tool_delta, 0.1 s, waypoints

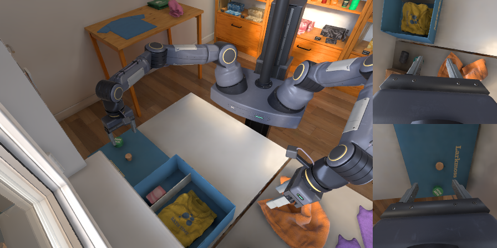R -296 675 591, -4 100 -4, -71 -5 -70, 87. L 221 613 286, -47 88 11, 62 24 75, 60. Base. Camera 814, -4 72 69, 100 6 0

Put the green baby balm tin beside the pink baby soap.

R474500505502500500500 L500499501 B500500500
